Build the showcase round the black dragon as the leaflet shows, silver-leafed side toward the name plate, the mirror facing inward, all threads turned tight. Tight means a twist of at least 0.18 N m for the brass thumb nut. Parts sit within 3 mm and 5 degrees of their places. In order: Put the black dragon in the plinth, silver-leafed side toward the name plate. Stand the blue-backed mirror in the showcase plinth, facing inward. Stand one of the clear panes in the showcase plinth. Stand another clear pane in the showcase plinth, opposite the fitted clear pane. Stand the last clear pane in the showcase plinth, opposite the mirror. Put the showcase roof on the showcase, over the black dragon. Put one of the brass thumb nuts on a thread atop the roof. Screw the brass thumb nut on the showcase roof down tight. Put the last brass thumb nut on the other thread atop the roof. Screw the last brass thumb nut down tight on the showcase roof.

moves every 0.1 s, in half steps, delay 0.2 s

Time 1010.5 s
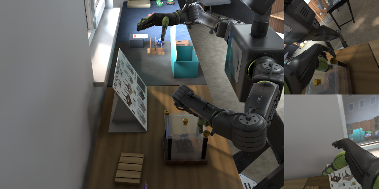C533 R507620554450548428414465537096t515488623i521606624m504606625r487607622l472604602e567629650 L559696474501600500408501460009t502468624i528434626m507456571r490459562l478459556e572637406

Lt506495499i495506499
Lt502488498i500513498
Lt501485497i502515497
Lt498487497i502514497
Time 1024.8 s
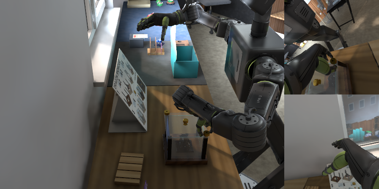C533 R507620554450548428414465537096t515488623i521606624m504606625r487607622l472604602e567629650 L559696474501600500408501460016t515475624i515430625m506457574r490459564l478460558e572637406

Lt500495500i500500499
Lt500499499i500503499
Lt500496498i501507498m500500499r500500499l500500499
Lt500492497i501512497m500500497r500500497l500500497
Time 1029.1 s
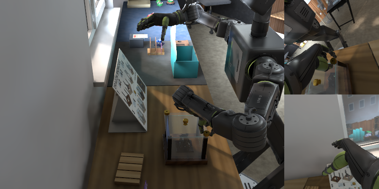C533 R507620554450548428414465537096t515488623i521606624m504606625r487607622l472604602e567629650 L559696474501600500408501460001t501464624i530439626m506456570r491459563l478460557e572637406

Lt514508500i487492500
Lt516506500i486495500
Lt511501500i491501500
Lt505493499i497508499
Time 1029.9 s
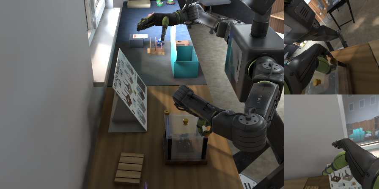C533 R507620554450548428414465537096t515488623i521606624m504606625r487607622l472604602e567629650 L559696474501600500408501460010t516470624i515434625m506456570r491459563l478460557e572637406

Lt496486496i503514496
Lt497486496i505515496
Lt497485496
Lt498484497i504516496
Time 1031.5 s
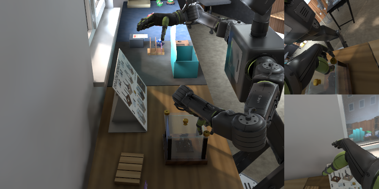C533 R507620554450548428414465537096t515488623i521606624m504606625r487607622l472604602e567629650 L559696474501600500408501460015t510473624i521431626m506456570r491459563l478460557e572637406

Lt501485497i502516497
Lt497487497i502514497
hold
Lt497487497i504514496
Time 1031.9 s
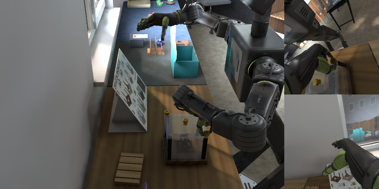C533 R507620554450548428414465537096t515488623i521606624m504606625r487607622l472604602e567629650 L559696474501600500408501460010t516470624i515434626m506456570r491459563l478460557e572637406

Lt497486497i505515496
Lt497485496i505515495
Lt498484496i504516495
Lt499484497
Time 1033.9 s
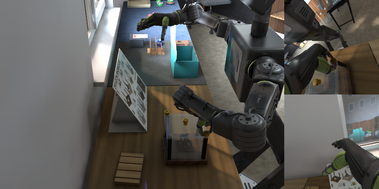C533 R507620554450548428414465537096t515488623i521606624m504606625r487607622l472604602e567629650 L559696474501600500408501460009t516470624i515434625m506456570r491459563l478460557e572637406

Lt497485496i505515495
Lt497484496i505515495
Lt498484497i504516496
Lt500483497i502516496
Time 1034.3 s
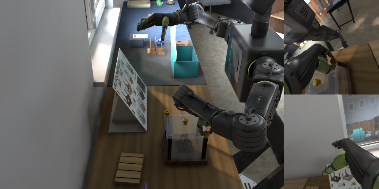C533 R507620554450548428414465537096t515488623i521606624m504606625r487607622l472604602e567629650 L559696474501600500408501460008t511469624i519435626m506456570r491459563l478460557e572637406

Li500516496
Lt496498500i502503500
Lt496501500i503500499
Lt495503500i504499499
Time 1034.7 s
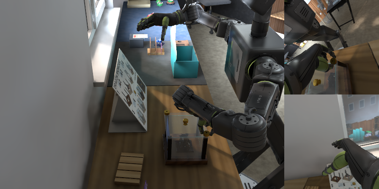C533 R507620554450548428414465537096t515488623i521606624m504606625r487607622l472604602e567629650 L559696474501600500408501460001t503463624i529439626m506456570r491459563l478460557e572637406

Lt498504500i501497499
Lt505507500i495494500
Lt513508500i488492500
Lt516507500i485494500
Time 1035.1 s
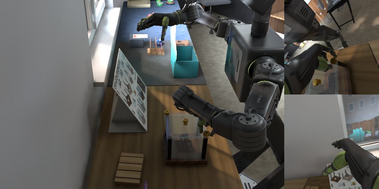C533 R507620554450548428414465537096t515488623i521606624m504606625r487607622l472604602e567629650 L559696474501600500408501460004t498466624i532438625m506456570r491459563l478460557e572637406

Lt512502500i489499500
Lt506495499i495507500
Lt502487497i500513498
Lt501485497i502515497
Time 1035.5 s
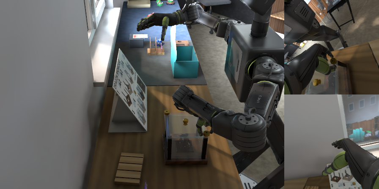C533 R507620554450548428414465537096t515488623i521606624m504606625r487607622l472604602e567629650 L559696474501600500408501460016t515474624i516430625m506456570r491459563l478460557e572637406

Lt497487497i502514497
Li503514496
Lt496487496i504514496
Lt497486496i505515495
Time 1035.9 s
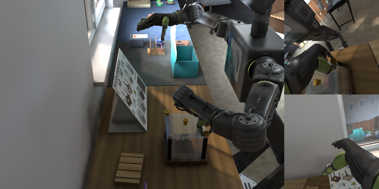C533 R507620554450548428414465537096t515488623i521606624m504606625r487607622l472604602e567629650 L559696474501600500408501460009t516470624i515434626m506456570r491459563l478460557e572637406

Lt497485497i504515496
Lt498484497i503515496
Lt499483497i502516496
hold
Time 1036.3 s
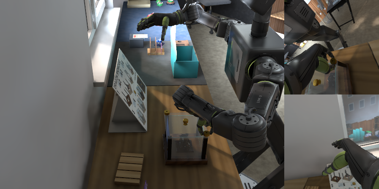C533 R507620554450548428414465537096t515488623i521606624m504606625r487607622l472604602e567629650 L559696474501600500408501460008t509468624i521435626m506456570r491459563l478460557e572637406

Lt503484497i499516495
Lt496499500i503502499
Lt495502500i505500499
Lt496504500i503498500
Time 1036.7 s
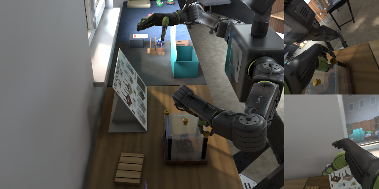C533 R507620554450548428414465537096t515488623i521606624m504606625r487607622l472604602e567629650 L559696473501600500408501460001t503464624i527439626m506456570r491459563l478460557e572637406

Lt502507500i498495500
Lt509509500i490492500
Lt515508500i485493500
Lt514504500i487497500
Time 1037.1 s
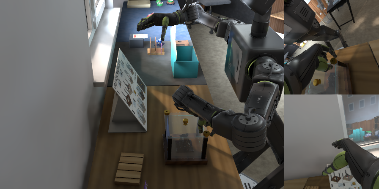C533 R507620554450548428414465537096t515488623i521606624m504606625r487607622l472604602e567629650 L559696474501600500408501460008t501468624i530435625m506456570r491459563l478460557e572637406

Lt508497499i493503499
Lt504489498i499511498
Lt501485497i501515497
Lt498487497i502514497
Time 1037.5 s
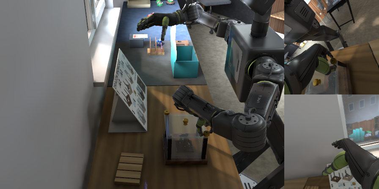C533 R507620554450548428414465537096t515488623i521606624m504606625r487607622l472604602e567629650 L559696474501600500408501460015t516473624i515431625m506456570r491459563l478460557e572637406

hold
Lt497487497i503514497
Lt497486496i504514496
Lt497485497i505515496
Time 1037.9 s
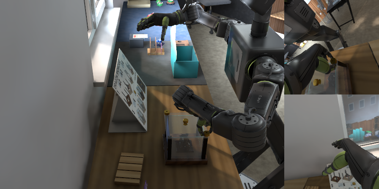C533 R507620554450548428414465537096t515488623i521606624m504606625r487607622l472604602e567629650 L559696474501600500408501460009t514469624i515434625m506456570r491459563l478460557e572637406

Lt497484497i505515496
Lt498483497i504516496
Lt500483497i502516496
Li500516495
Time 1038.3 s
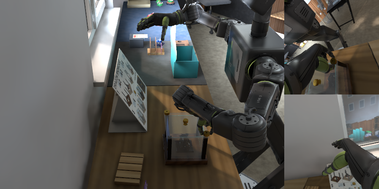C533 R507620554450548428414465537096t515488623i521606624m504606625r487607622l472604602e567629650 L559696474501600500408501460005t506466624i524436626m506456570r491459563l478460557e572637406

Lt496498500i502503500
Lt495501500i503500500
Lt494503500i503499500
Lt499505499i500497499
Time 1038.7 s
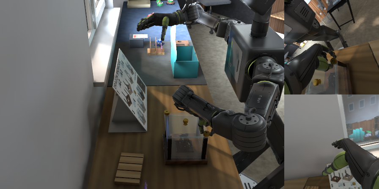C533 R507620554450548428414465537096t515488623i521606624m504606625r487607622l472604602e567629650 L559696474501600500408501460002t502464624i529438626m506456570r491459563l478460557e572637406

Lt507508500i494493500
Lt514508500i487492500
Lt515506500i485495500
Lt510500499i490501499
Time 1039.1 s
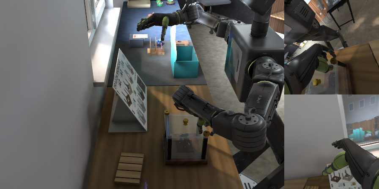C533 R507620554450548428414465537096t515488623i521606624m504606625r487607622l472604602e567629650 L559696474501600500408501460011t503470624i527433626m506456570r491459563l478460557e572637406

Lt505493498i497508498
Lt502486497i501514497
Lt501486497i502515497
Lt498488497
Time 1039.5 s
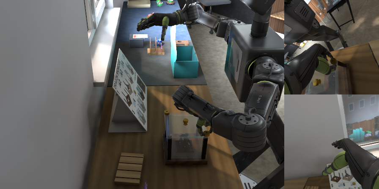C533 R507620554450548428414465537096t515488623i521606624m504606625r487607622l472604602e567629650 L559696474501600500408501460011t516470623i515433625m506456570r491459563l478460557e572637406

Lt497488497i503514497
Lt497487497i504514496
Lt497486497i505515496
Lt496485497i505515496
Lt496484497i504516496
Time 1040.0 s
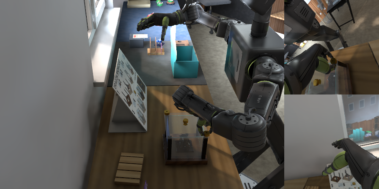C533 R507620554450548428414465537096t515488623i521606624m504606625r487607622l472604602e567629650 L559696474501600500408501460009t514469624i516434626m506456570r491459563l478460557e572637406

Lt497483497i502517496
Lt499483497i501517496
hold
Lt500491498i499510497
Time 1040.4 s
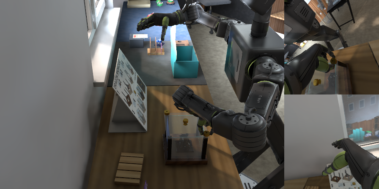C533 R507620554450548428414465537096t515488623i521606624m504606625r487607622l472604602e567629650 L559696474501600500408501460006t508467625i525436626m506456570r491459563l478460557e572637406

Lt495497499i501503499
Lt492501499i504499499
Lt495503499i502498499
Lt503507499i496494499
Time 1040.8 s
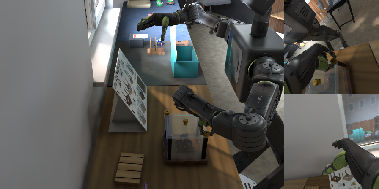C533 R507620554450548428414465537096t515488623i521606624m504606625r487607622l472604602e567629650 L559696474501600500408501460003t504465625i529438626m506456570r491459563l478460557e572637406

Lt511508500i489492500
Lt514507500i486494500
Lt499499500i501501500
Lt501501500i498501500m500500503r500501501l500500501
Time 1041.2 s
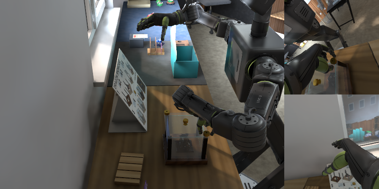C533 R507620554450548428414465537096t515488623i521606624m504606625r487607622l472604602e567629650 L559696474501600500408501460011t504471624i526433625m506456570r491459563l478460557e572637406

Lt505502500i495500500m500501505r499501503l500500502
hold
Lt504503500i496497500r500500502
Lt501510502i500489502m499501509
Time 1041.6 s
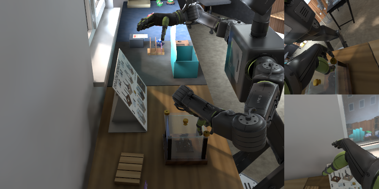C533 R507620554450548428414465537096t515488623i521606624m504606625r487607622l472604602e567629650 L559696474501600500408501460015t511473624i519431625m506456573r490460564l478460558e572637406

Lt500518502i501479502m498489532
Lt500529500i506473500m498460547l500501500
Lt501524498m500440537
Lt501516497i506485497m502450516l501501501
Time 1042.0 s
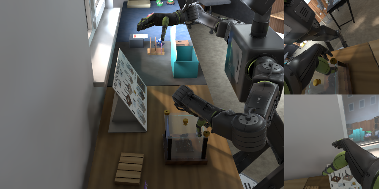C533 R507620554450548428414465537096t515488623i521606624m504606625r487607622l472604602e567629650 L559696474501600500408501460040t515489626i517414628m505453598r490460566l478460559e572637406

Lt500509498m502466504
hold
hold
L503498500499490501500t500498501i500503501m500504500
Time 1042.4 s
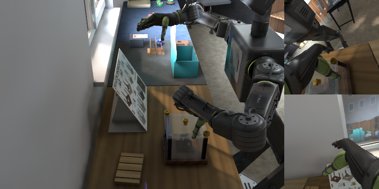C533 R507620554450548428414465537096t515488623i521606624m504606625r487607622l472604602e567629650 L559696474501600500408501460096t515510624i523397625m506397625r490460566l479461559e572637406

L503498500499480501500t500486501i500512500m500512500
L503498500500472500500t500485501i500511500m500512500
L503498497500466500500i500509499m500512500
L503498497501464501500i500510499m500512500
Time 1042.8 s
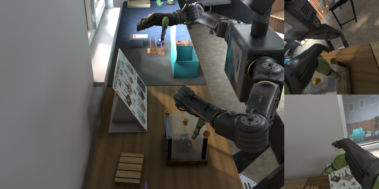C533 R507620554450548428414465537096t515488623i521606624m504606625r487607622l472604602e567629650 L559696474500600500413500451086t515505624i523405626m506402625r490460566l479461560e576637404

L503498500500464503500i500512500m500512500
L503498500499462501500t500498498i500513500m500512500
L501498501500462500500t500491499i500511500m500512500
L501498501500464500500t500489500i500505500m500505500
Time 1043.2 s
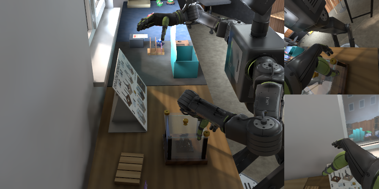C533 R507620554450548428414465537096t515488623i521606624m504606625r487607622l472604602e567629650 L560696473499600500427499432065t515496625i523416625m506415625r490460566l479461560e582637401

L501498501500466500500t500488500i500503500m500504500
L503498500500470500500t500497500i500502500
L504498501500476500500t501489499i500508499m500508498r500500498l500500498
L501498501500486500500t500499500i501500500m500501500r499500500l499500500
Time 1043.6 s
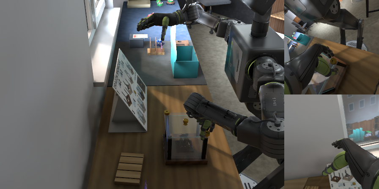C533 R507620554450548428414465537096t515488623i521606624m504606625r487607622l472604602e567629650 L559696473500600499448499414044t515485624i523426625m506425625r490460566l479461560e590637398

Lt501488498i500505499m500505499r500500499l500500499
Lt499500500i500497500m500497501r500500501l500500501
Li500497501
Li500496501
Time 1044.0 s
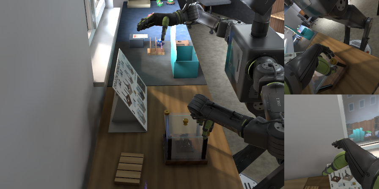C533 R507620554450548428414465537096t515488623i521606624m504606625r487607622l472604602e567629650 L560696473500600499459499409033t516478624i524430625m506430625r490460565l478461559e594637398

hold
Lt500496500i500505500m500505500
L503498500m500505500
Li500506500m500505500
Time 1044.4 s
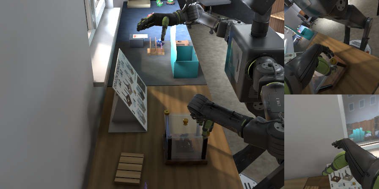C533 R507620554450548428414465537096t515488623i521606624m504606625r487607622l472604602e567629650 L560696473500600499459499409036t515478624i524427626m506428625r490460566l478461559e594637398

L504498501t500497500i500506500m500505500
Lt500497500i500506500m500505500
Li500506500m500505500
Lt500497501i500501500m501500500
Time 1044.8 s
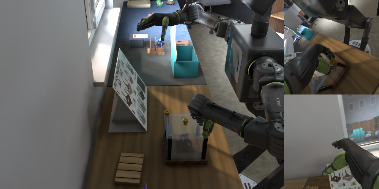C533 R507620554450548428414465537096t515488623i521606624m504606625r487607622l472604602e567629650 L560696473500600499458499409023t515473624i524435626m506435625r490460566l478461559e594637398

L501498499t500495499i499504499m500503499
Lt502483495i498509497m499508496r500500497l500500498
Lt503473489i498515494m499514493l501500497
Lt503472489i498517494m499515493r500500497
Lt502472489i497517494m500516493r500500497l501499497
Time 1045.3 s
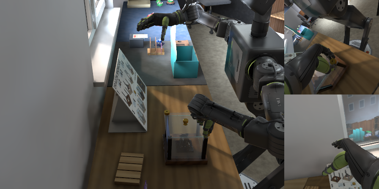C533 R507620554450548428414465537096t515488623i521606624m504606625r487607622l472604602e567629650 L560696473500600499458500409018t516470624i524438626m506436625r490460564l479461558e594637398

Lr500500497
Lr500500497l500500498
Lr500500497l500500498
hold
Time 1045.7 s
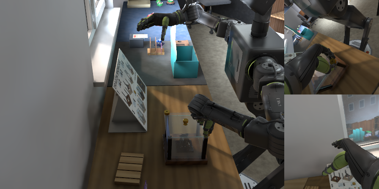C533 R507620554450548428414465537096t515488623i521606624m504606625r487607622l472604602e567629650 L560696473500600499459500409017t516470624i524439625m507437625r490460561l479460555e594637398

Lr500499497l500499498
hold
hold
L500498500500512500500r499499499l500499499
L500498500501524501500
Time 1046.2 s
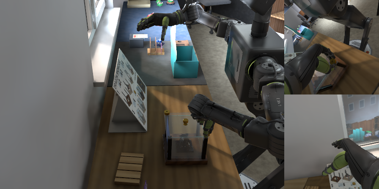C533 R507620554450548428414465537096t515488623i521606624m504606625r487607622l472604602e567629650 L560696473500600499459499409017t516470624i524439625m507437625r490459557l479459552e594637398

L500500500501528501500
L500500500500528500500r500498499
L501500501500528500500
L503500500500526500500e469494509
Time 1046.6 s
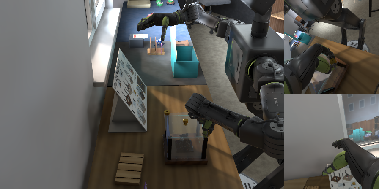C533 R507620554450548428414465537096t515488623i521606624m504606625r487607622l472604602e567629650 L560696473500600500444500417017t517470624i524438626m507437625r490458556l478458551e588638399

L503500497499520501500
L503500497499514501500t498472488m499513494
L503500497500510500500
L503500497500510500500t496472488
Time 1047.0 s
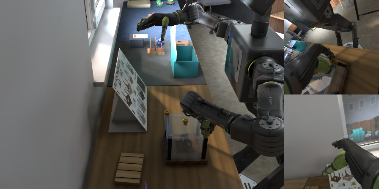C533 R507620554450548428414465537096t515488623i521606624m504606625r487607622l472604602e567629650 L560696473499600500432500427017t519470624i524438626m507438625r490457556l478458551e584637400

L503500497499510499500
L504500498499510499500
L504500498500510500500
L503500497500510500500t495472489
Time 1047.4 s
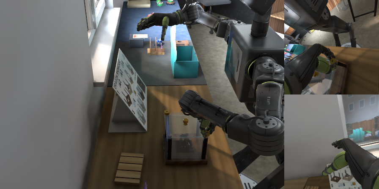C533 R507620554450548428414465537096t515488623i521606624m504606625r487607622l472604602e567629650 L560696473500600500427500432016t519469624i524437626m506438625r490457556l478458551e582637401

L503500497499510501500
L503498500500498500500
hold
hold
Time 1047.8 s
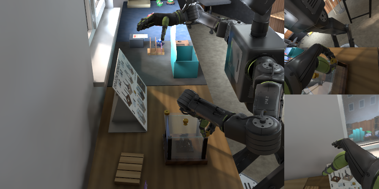C533 R507620554450548428414465537096t515488623i521606624m504606625r487607622l472604602e567629650 L560696473499600500423500437017t518469624i524438626m506438625r490457556l478458551e581637402

Lt495472489m499513495
hold
Lt496477492i498514496m500510496
Lt499491497i499505498m501504498
L503496500t502501500i500499500m501499500
Lt501503500i500497500m500497500
Lt500504500i500496500m500495500
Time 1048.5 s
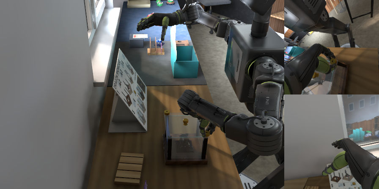C533 R507620554450548428414465537096t515488623i521606624m504606625r487607622l472604602e567629650 L560696473500600501424500434018t516471624i524437626m506438625r490457556l478458551e581637401

Lt499509500i500490500m500490500r500501502l500500502
Lt499507500i500492499r500502506l500501503
Lt499504500i500496499m500495500r500502504l501502506
Lm500499500r500503504l500501504
